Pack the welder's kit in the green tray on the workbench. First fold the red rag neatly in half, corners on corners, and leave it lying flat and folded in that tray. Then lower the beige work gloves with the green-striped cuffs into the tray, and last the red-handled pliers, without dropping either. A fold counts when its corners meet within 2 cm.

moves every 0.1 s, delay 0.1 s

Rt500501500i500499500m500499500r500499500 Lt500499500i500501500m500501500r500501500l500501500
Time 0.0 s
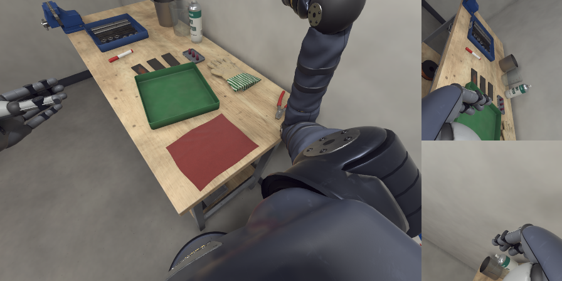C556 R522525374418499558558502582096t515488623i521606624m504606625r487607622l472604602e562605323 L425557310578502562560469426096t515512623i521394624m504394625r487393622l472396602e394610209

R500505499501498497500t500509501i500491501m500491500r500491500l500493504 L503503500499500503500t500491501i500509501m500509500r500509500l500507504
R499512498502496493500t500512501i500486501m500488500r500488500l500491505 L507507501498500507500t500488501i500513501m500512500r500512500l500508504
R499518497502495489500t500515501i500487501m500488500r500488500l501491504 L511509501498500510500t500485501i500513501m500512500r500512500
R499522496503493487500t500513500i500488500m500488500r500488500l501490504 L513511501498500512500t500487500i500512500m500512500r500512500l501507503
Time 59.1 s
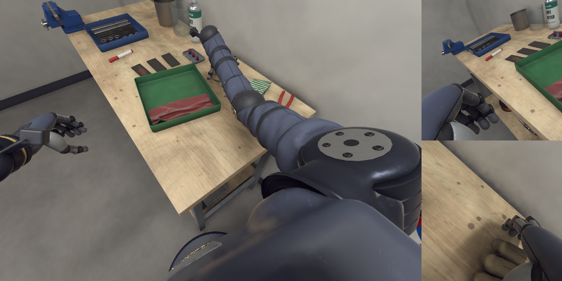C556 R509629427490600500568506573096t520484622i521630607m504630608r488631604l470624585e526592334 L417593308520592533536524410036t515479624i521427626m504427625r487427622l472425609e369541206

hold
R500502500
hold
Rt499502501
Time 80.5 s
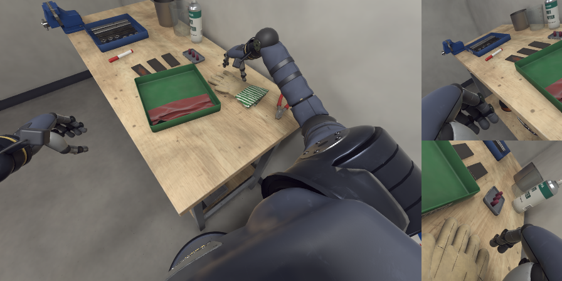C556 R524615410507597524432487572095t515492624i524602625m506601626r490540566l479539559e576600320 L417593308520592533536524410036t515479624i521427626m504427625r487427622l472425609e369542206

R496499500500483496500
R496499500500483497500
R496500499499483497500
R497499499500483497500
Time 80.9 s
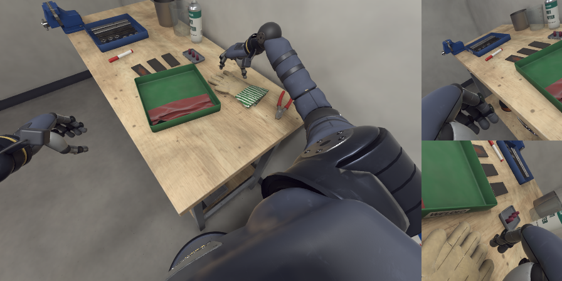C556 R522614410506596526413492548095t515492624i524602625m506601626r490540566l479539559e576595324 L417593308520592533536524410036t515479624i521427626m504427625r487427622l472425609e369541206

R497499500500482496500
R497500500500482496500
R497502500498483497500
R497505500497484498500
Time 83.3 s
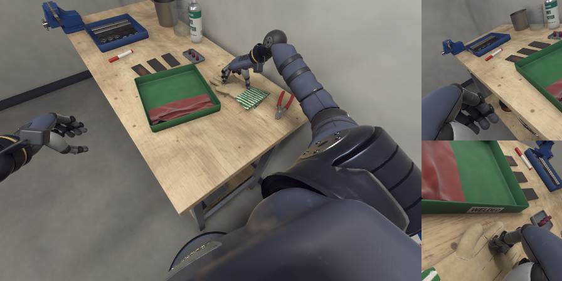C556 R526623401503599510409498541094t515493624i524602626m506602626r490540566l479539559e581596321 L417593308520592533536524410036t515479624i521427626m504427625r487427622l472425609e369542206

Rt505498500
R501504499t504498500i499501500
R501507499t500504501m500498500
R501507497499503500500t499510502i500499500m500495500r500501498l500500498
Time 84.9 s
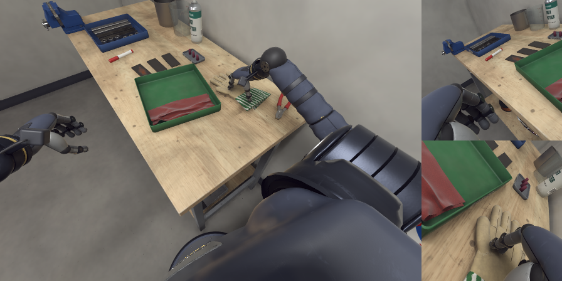C556 R528623386508599509438498579089t508496625i523600626m506600625r490541561l479540556e589602307 L417593308520592533536524410036t515479624i521427626m504427625r487427622l472425609e369542206

R501507495499502501500
hold
hold
R502500499
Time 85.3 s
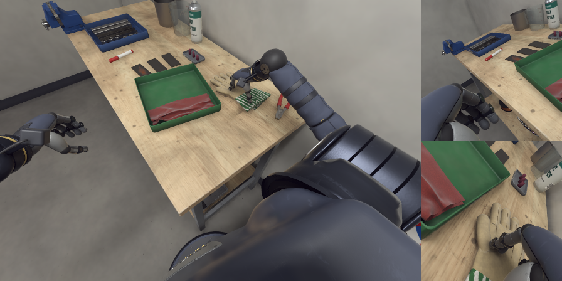C556 R529623384508599508441498581088t508497625i523600626m506600625r490541562l478540556e590603306 L417593308520592533536524410036t515479624i521427626m504427625r487427622l472425609e369542206

R505493502t507495499i500503499m500502500r500500501l500499501
R513488512504502501500t504493498i500505498m500505500r500500502l500499502
R521487521509503501500t501493498i500508498m500506500r500500502l501499503
R526490528512504501500r500500502
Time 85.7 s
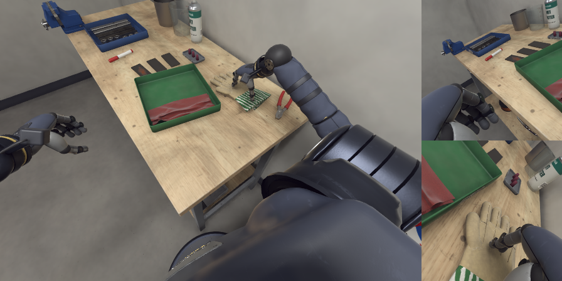C556 R533620388507599511443495582096t515491624i523600626m506604625r490540564l478539558e590602306 L417593308520592533536524410036t515479624i521427626m504427625r487427622l472425609e369541206

R529492532513504501500r500500502
R531494534514504502500
R531495534515504501500
R527499530513504501500
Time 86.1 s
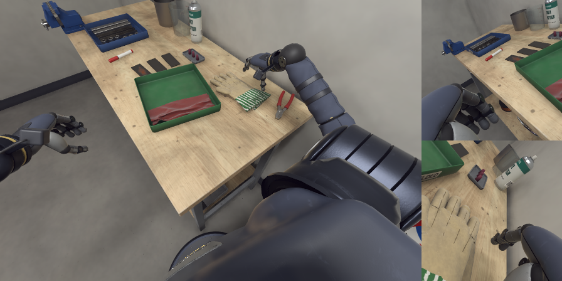C556 R546616403506595531448477582096t515488623i523606624m506606625r490540566l479539560e592602303 L417593308520592533536524410036t515479624i521427626m504427625r487427622l472425609e369541206

R522505524511504501500
R513513514
R503518504
R498518497501500500500
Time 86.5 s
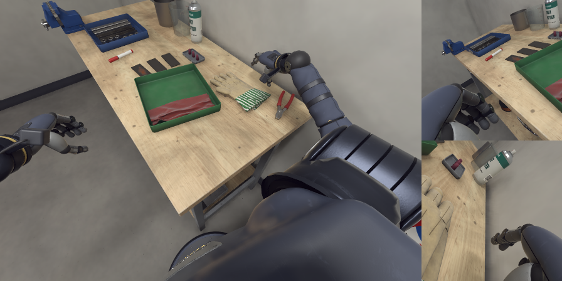C556 R554620412507591542452466581096t515488623i523606624m506606625r490540566l479539560e591604302 L417593308520592533536524410036t515479624i521427626m504427625r487427622l472425609e369542206

R496514493
R495507489
R494501485
R495500482
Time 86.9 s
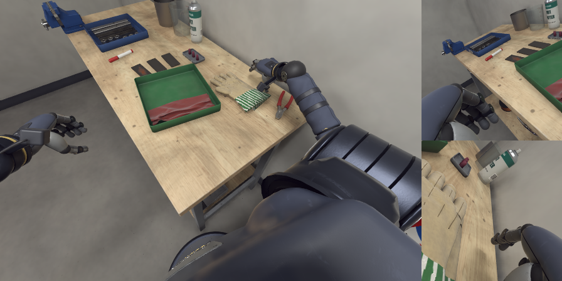C556 R552625409507590543452466580096t514488623i523606624m506606625r490540566l479539560e590608298 L417593308520592533536524410036t515479624i521427626m504427625r487427622l472425609e369542206

R496500481
R497500481t501499500
R497500481
R497500481499501502500
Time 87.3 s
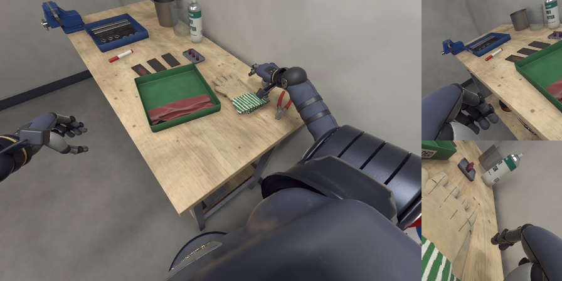C556 R551625400507590543452466580096t514488623i523606624m506606625r490540566l479539560e591610292 L417593308520592533536524410036t515479624i521427626m504427625r487427622l472425609e369542206

R497500481498503503500
R496500482497503504500
R495500484498503504500t501499500
R495500486498503504500
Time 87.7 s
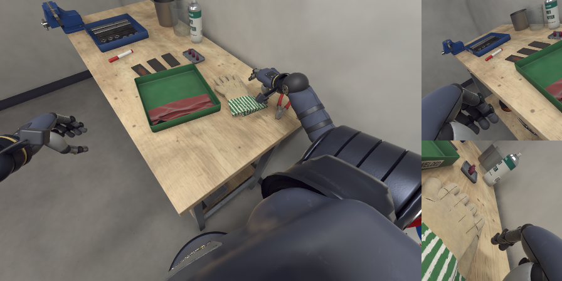C556 R549625392504592540456466583096t515488623i523606624m506606625r490540566l479539560e590613285 L417593308520592533536524410036t515479624i521427626m504427625r487427622l472425609e369542206

R497498488498503503500
R501491493t501500500
R504483499
R503478506498500500500
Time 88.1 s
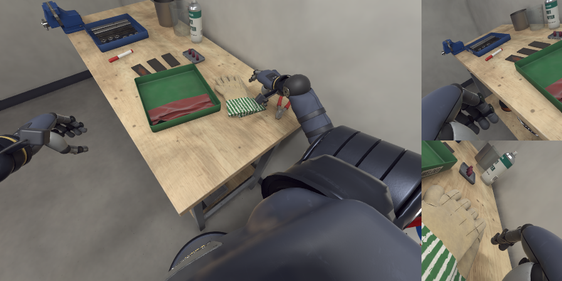C556 R548622388502592538460466585096t516487623i523606624m506606625r490540566l479539560e589615282 L417593308520592533536524410036t515479624i521427626m504427625r487427622l472425609e369542206

R498479512495500500500t499500500
R487488522491500499500
R476499531488500498500
R472503535487501498500
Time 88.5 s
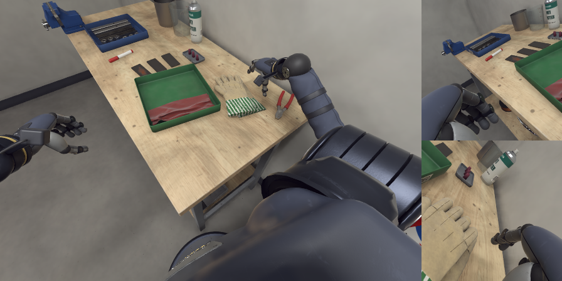C556 R543616397503597526460477589096t515487623i523606624m506606625r490540566l479539560e589607301 L417593308520592533536524410036t515479624i521427626m504427625r487427622l472425609e369542206

R473503535486501498500
R475502534487501499500
R476502532488500499500
R477502528490500499500
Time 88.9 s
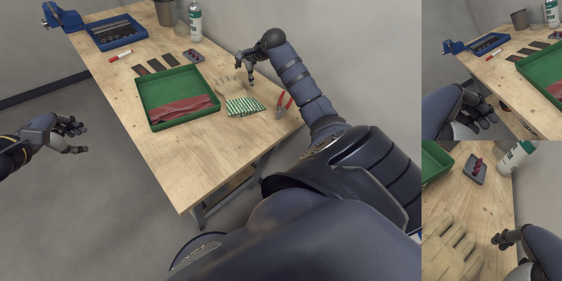C556 R532617411506600505461498592096t515487623i523606624m506606625r490540566l479539560e576597322 L417593308520592533536524410036t515479624i521427626m504427625r487427622l472425609e369541206

R480502523492500499500
R487502513
R495500503499500500500
hold
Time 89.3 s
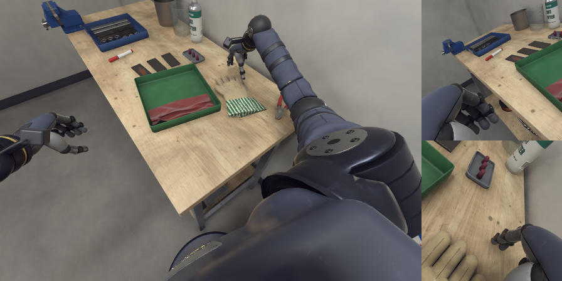C556 R527618417507600497461506592096t515487623i523606624m506606625r490540566l479539560e568594329 L417594308520592533536524410036t515479624i521427626m504427625r487427622l472425609e369541205

R501499500
hold
R498501500
R491504500497500499500
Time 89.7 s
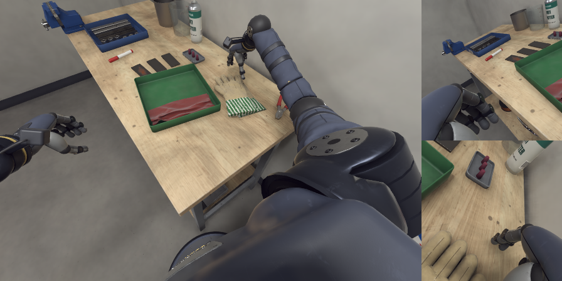C556 R527618417507600497461506592096t515487623i523606624m506606625r490540566l479539560e567594329 L417593308520592533536524410036t515479624i521427626m504427625r487427622l472425609e369542206

R484507500493500497500
R481510500490500496500
R482513500489500495500
R490512498490500495500
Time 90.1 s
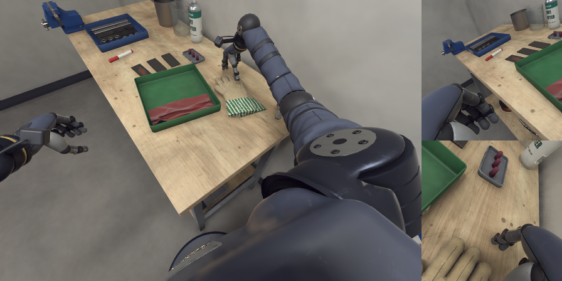C556 R520621417512598485462518591096t515487623i523606624m506606625r490540566l479539560e560592333 L417593308520592533536524410036t515479624i521427626m504427625r487427622l472425609e369542206

R499509495492500496500
R508505490496499498500
R513502486499498500500
R519502484500497500500i500497501
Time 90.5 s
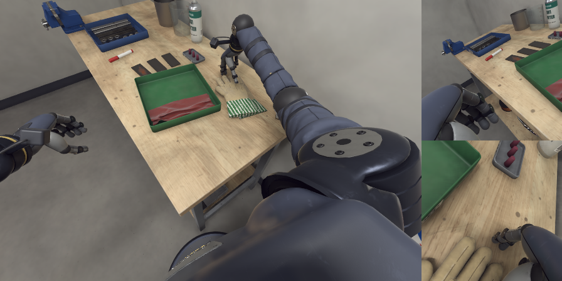C556 R521624414516596477462528588096t515487623i523608623m506607625r490540566l479539560e555590335 L417594308520592533536524410036t515479624i521427626m504427625r487427622l472425609e369542206

R523502484499496500500
R523502482499495500500i501496501
R520501480499495500500
R516500477499495499500
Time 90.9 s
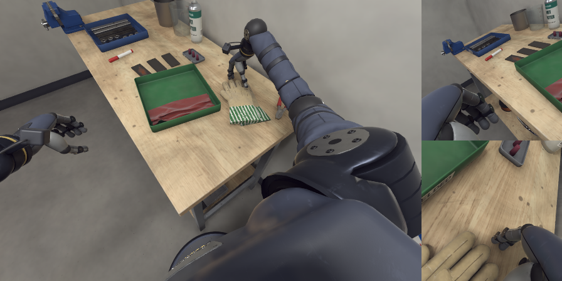C556 R531625405517596478455528585096t515487623i524606624m506607625r490540566l479539560e569594328 L417593308520592533536524410036t515479624i521427626m504427625r487427622l472425609e369542206

R513500476500495499500i500497501
R511500476500495500500
R508500476499495500500
R506500478499495500500i500497501
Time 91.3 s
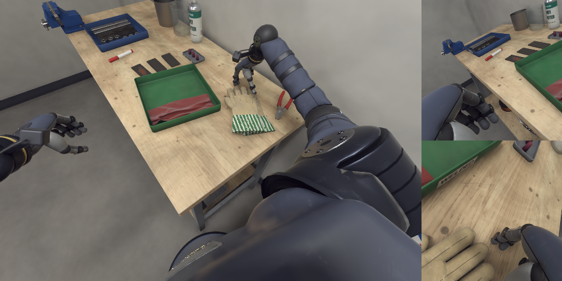C556 R535625396519596479450528582096t515487623i524605624m506607625r490540566l479539560e577595323 L417593308520592533536524410036t515479624i521427626m504427625r487427622l472425609e369542206

R505500482499496500500i500496501
R503500490i499495501
R501500497i499494502
Ri499493502
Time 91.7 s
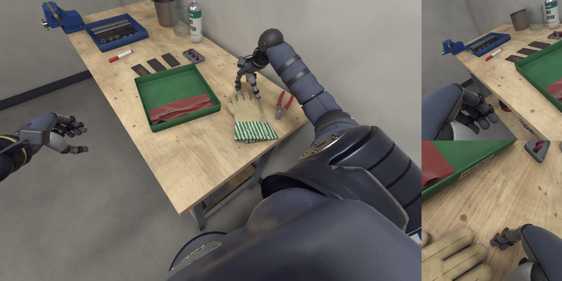C556 R537625390520596480446528580096t515487623i523602625m506607625r490540566l479539560e583596319 L417593308520592533536524410036t515479624i521427626m504427625r487427622l472425609e369542206

Ri500493502
Ri500496501
hold
hold
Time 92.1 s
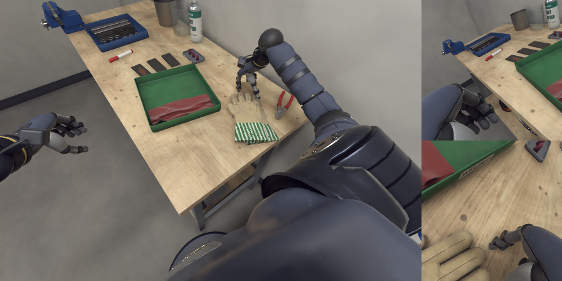C556 R537625390520596479446529579096t515487623i523597627m506607625r490540566l479539560e583596319 L417593308520592533536524410036t515479624i521427626m504427625r487427622l472425609e369542206

R502500493500498500500
R504500485500496500500i501500500
R506499480500495500500
R507499478500495500500
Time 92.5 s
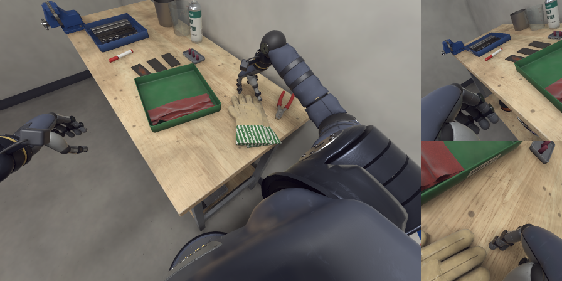C556 R538625386521596480443528577096t515487623i523598626m506607625r490540566l479539560e585596316 L417594308520592533536524410036t515479624i521427626m504427625r487427622l472425609e369542205

R507500477500495500500i500499500
R507500477499495500500e511505484
R507499476499494500500
R507500476500494500500i500498501
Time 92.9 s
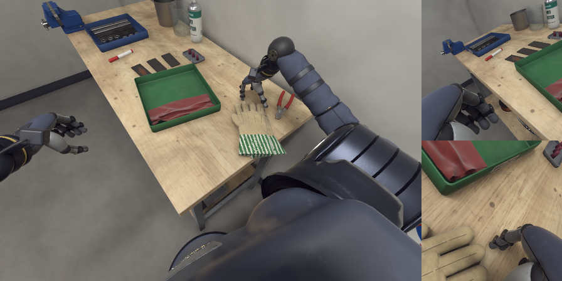C556 R542625376522596482437528573096t515487623i523598626m506607625r490540566l479539560e591598309 L417593308520592533536524410036t515479624i521427626m504427625r487427622l472425609e369542206

R506500477500495500500
R506500478499495500500i500498500
R506500481499496500500i500499500
R505500484499496500500
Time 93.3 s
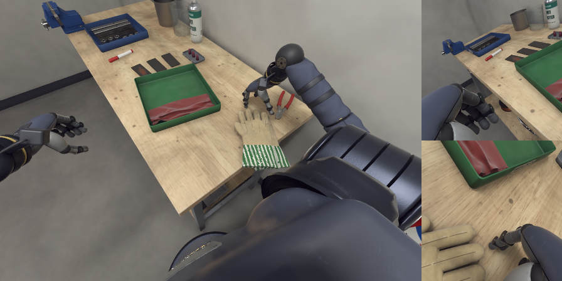C556 R544625366524596484432528567096t515487623i523597626m506607625r490540566l479539560e595600301 L417593308520592533536524410036t515479624i521427626m504427625r487427622l472425609e369541206

R503500490
Ri501500500
R500500500
hold
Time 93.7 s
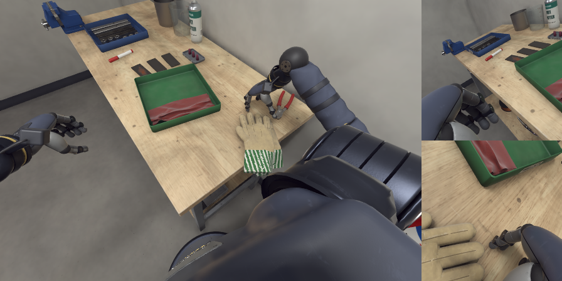C556 R545625362524596484430528565096t515487623i523598626m506607625r490540566l479539560e597601298 L417593308520592533536524410036t515479624i521427626m504427625r487427622l472425609e369541206

R500498500501500500500t500504501i500499501m500495500
R500487500503499503500t500512502i500502500m500488500
R501477500505498508500t500513501i500503499m500488500
R504476496507497511500t500513500i500504499m500488500
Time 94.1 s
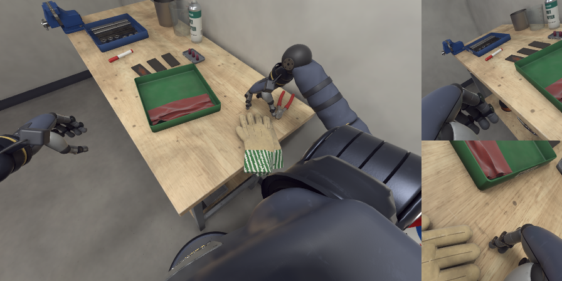C556 R545621363521597488428524565088t515496625i524600626m506598625r490540566l479539560e597601297 L417593308520592533536524410036t515479624i521427626m504427625r487427622l472425609e369541206

R507480491508496512500t500505500m500499500
R509487486508496512500t500509501i500495500m500494500r500500499l500500499
R510493483507495513500t500503500i500499500m501496500r500499500l500501500
R512497481507495514500i500493499m500495500r500500501l500501500
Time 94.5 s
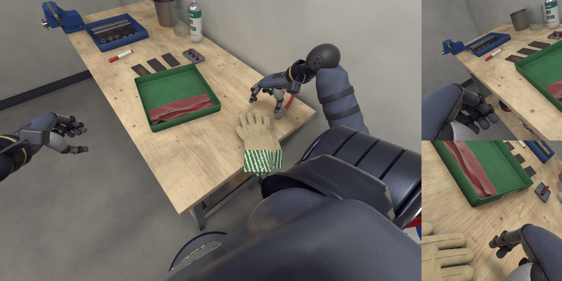C556 R548614358502600500422502563072t515507625i523597626m506590625r490540565l479539559e596607288 L417593308520592533536524410036t515479624i521427626m504427625r487427622l472425609e369541206

R513499479508495514500i500492499m500498500r500500501l500500501
R513500478508495513500i500491499
R513500478508495513500t500509500i500499501m500495500r500500499l500500499
R513501479508495514500t501524497i500494501m500488498r500500497l500500497
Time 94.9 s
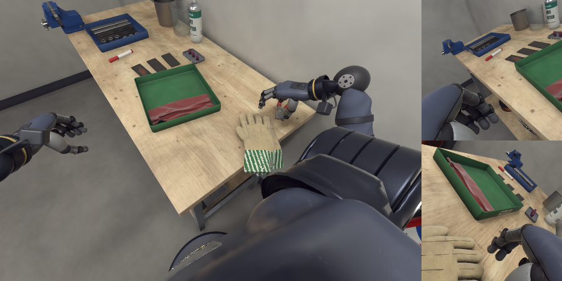C556 R553613348478597514420474554064t515509625i523589626m506586625r490540566l479539560e589618268 L417593308520592533536524410036t515479624i521427626m504427625r487427622l472425609e369542206

R513501479507495514500t500504500i500496500m500498500r500500499l500500499
R512501479507494514500t500490500i500498499m500505500r500500501l500500501
R512502479508494514500
R511505480508495513500
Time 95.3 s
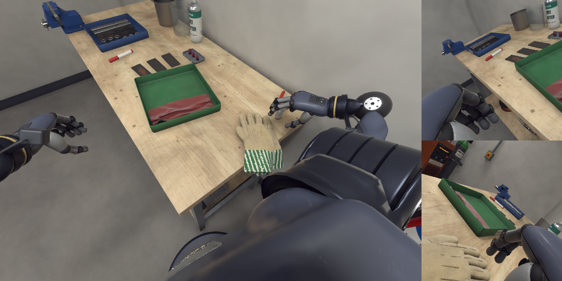C556 R558613339456587523424450542061t515510624i523586626m506585625r490540566l478539559e582623256 L417593308520592533536524410036t515479624i521427626m504427625r487427622l472425609e369541206

R509507480508495513500
R508511477507495514500e488502477
R508516475506495515500e492499473
R506521474505495514500e495496473
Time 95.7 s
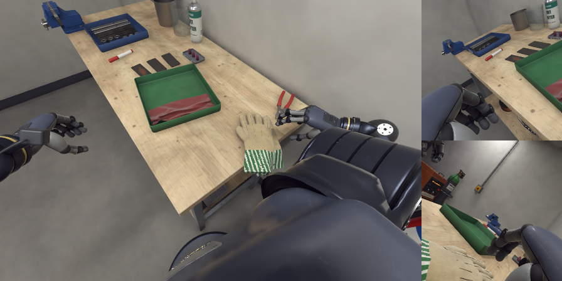C556 R561616331440574528433433531064t515508624i523586625m506586625r490540566l478539560e576624249 L417593308520592533536524410036t515479624i521427626m504427625r487427622l472425609e369541206

R504523476505496513500e499493474
R503521479505497512500e501492479
R502518483504497510500e502493486
R501511490502498505500e502496493
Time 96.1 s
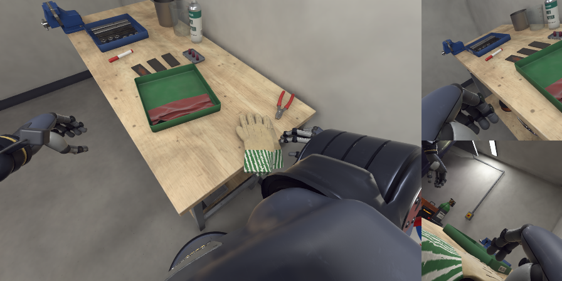C556 R562625321425558530446419522064t515508624i523586625m506586625r490540566l478539560e575622238 L417593308520592533536524410036t515479624i521427626m504427625r487427622l472425609e369542206

hold
hold
hold
R500502507500497502500t500503500e510498508
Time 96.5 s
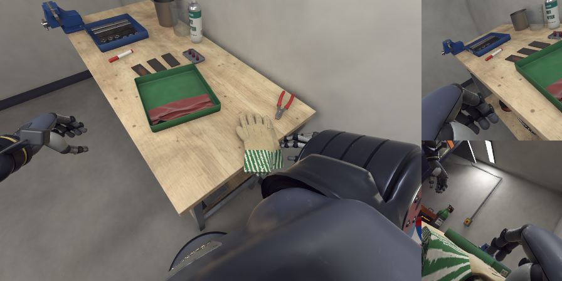C556 R562627319423556530448417520064t515508624i523586625m506586625r490540566l478539560e575621236 L417593308520592533536524410036t515479624i521427626m504427625r487427622l472425609e369542206

R499504514501495504500t500512500i500495500m500495500r500500499l501500499e519496515
R497506518501494505500t500503500i500497500m500497500r499500500l501500500e520495519
R493506517501493505500t500509500i500495500m500495500r500500499e516496520
R488504512502494504500t500496500i500499500m500500501r500500501e507500516
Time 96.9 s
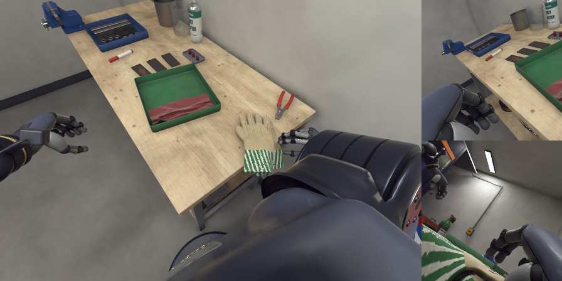C556 R561628325417551524452414515054t515514624i523583625m506583625r490540566l479539559e581619241 L417593308520592533536524410036t515479624i521427626m504427625r487427622l472425609e369542206

R483502506502496503500
R483501500501497502500t500495500m500501500
R486500497
R488500496500500501500e497500494
